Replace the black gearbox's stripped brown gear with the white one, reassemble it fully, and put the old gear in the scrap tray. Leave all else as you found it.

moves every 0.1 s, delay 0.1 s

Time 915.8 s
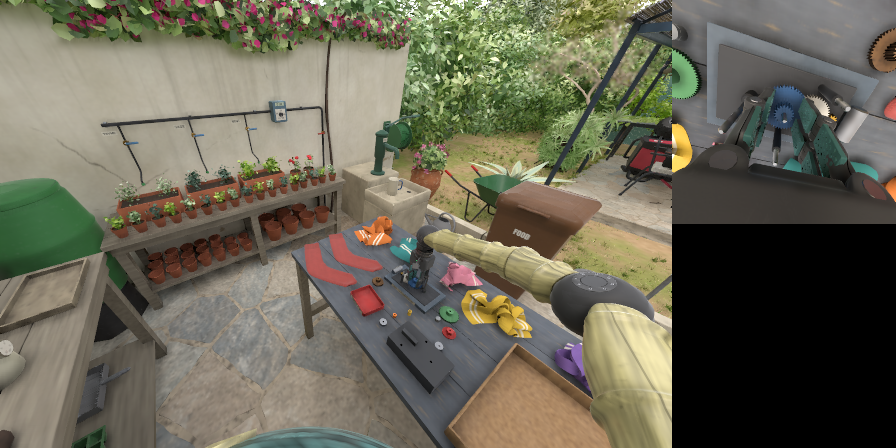C534 R587685418500600500444500583034e612583310

R500486500
R500475500
R499467500
R499463499e504473496
R499464498
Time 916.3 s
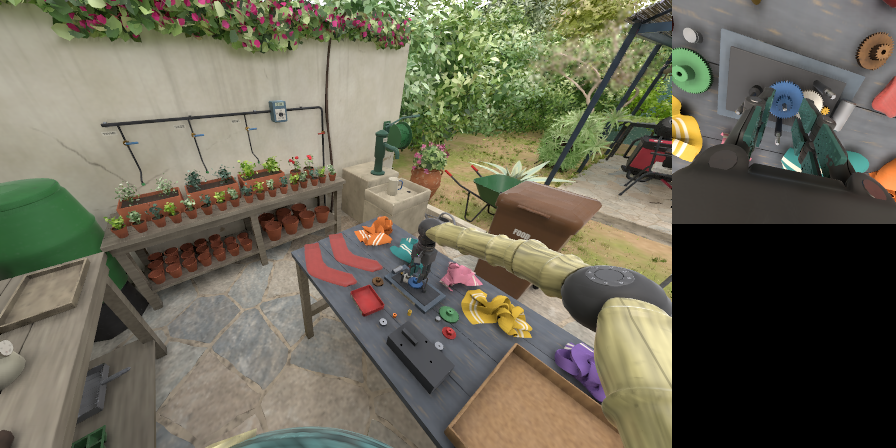C534 R587673418500600500444500583034e614574308

R495474490
R491489479500500500492
R487506468
R483519460
R482531458
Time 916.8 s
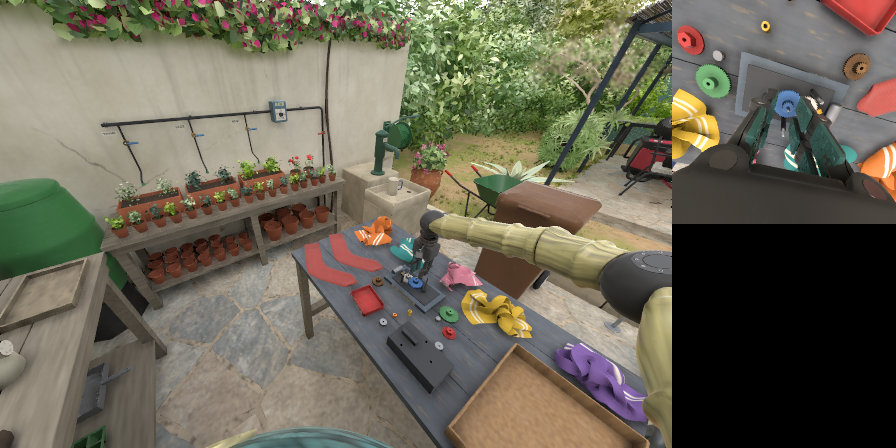C534 R583667408500600500444500583026e622565302

R483537459
R484537463
R487530469
R490522478
R494513487
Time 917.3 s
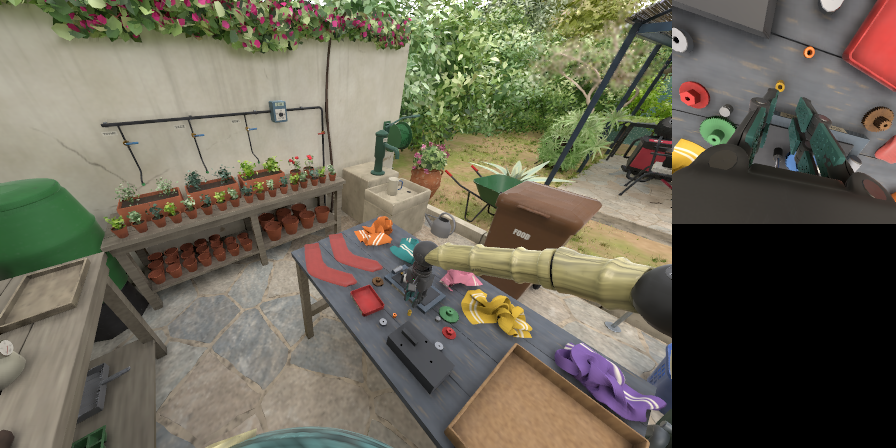C534 R574684388500600500444500583026e627568298

R497506494
hold
R500500500
hold
R500501500
R500506500
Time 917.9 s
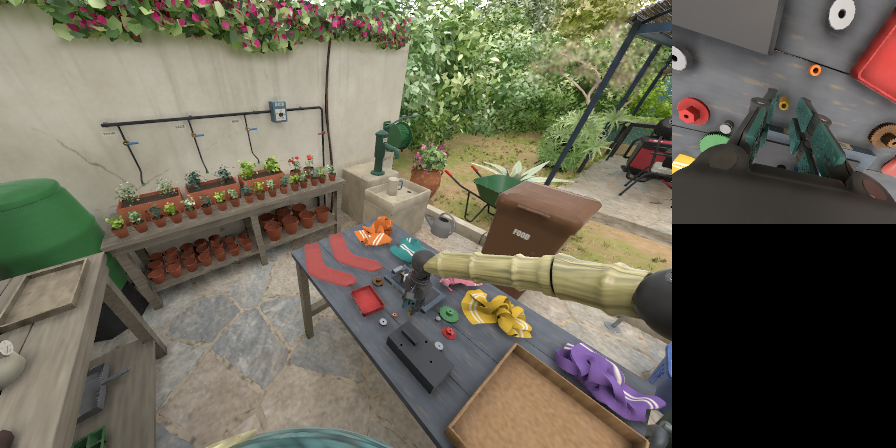C534 R573687386500600500444500583026e628568298

R500513500
R500515500
R500513500
R500509500
hold
